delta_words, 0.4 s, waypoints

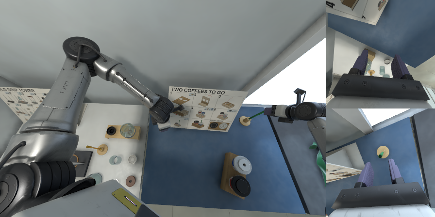R 575 526 233, 8 91 40, 98 1 -22, 40. L -5 543 177, 0 100 0, 29 0 -96, 60. Base. Camera 1522, 0 90 44, 100 0 0

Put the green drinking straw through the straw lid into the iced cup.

R right 5 down 11 away 12 tipaway 1 tipright 1 L near 1 tipaway 0 B500500500
